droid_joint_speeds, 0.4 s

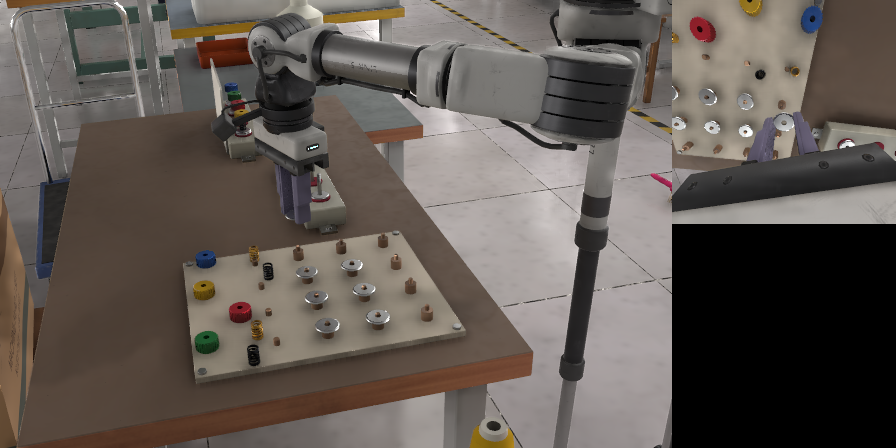R joints -59 101 84 110 77 91 109, 700 22 75, -1 0 -100, 33 -94 0, 26. Torso joints 585. Base. Camera 862 936 527, -21 -86 -46, -97 25 -4

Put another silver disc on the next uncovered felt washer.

[0.32, 0.10, -0.12, 0.15, -0.14, 0.03, -0.19, 0.81, 0.000, 0.000, 0.000, 0.000]
